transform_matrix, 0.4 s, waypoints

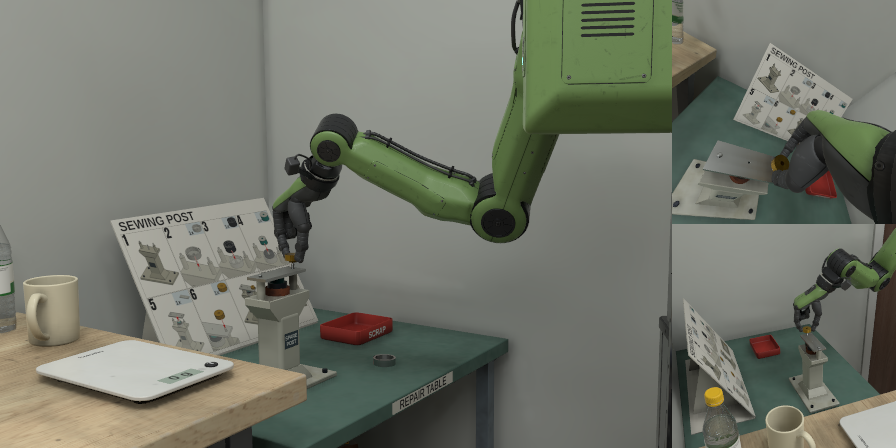R 502 -346 1003, 0 0 -100, 73 -68 0, 11, tips 15 29 124, 15 65 125, 7 45 63, -10 42 57. Base. Camera 161 1093 1265, 18 -97 -14, -98 -18 -2
matrix: 0.681 0.732 0.000 0.502 0.732 -0.681 -0.001 -0.346 -0.001 0.001 -1.000 1.003; gripper: 0.011; thumb: 0.015 0.029 0.124; index: 0.015 0.065 0.125; middle: 0.007 0.045 0.063; ring: -0.010 0.042 0.057
base: 0.000 0.000 0.000

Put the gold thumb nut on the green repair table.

matrix: 0.690 0.723 -0.001 0.489 0.723 -0.690 0.000 -0.338 -0.001 -0.001 -1.000 1.020; gripper: 0.000; thumb: 0.016 0.043 0.120; index: 0.017 0.052 0.121; ring: -0.010 0.042 0.056
